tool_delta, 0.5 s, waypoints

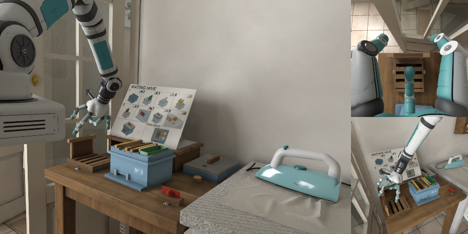R -382 248 1240, -47 82 31, 88 47 10, 114, tips 0 -80 147, 76 -24 147, 56 77 144, 12 -16 109, -91 -30 144. Base. Camera 1227, 1 15 99, 100 -5 0

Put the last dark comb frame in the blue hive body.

R512477561500502498501t500499500i500500500m500500500r500500501l500500500 B500500500
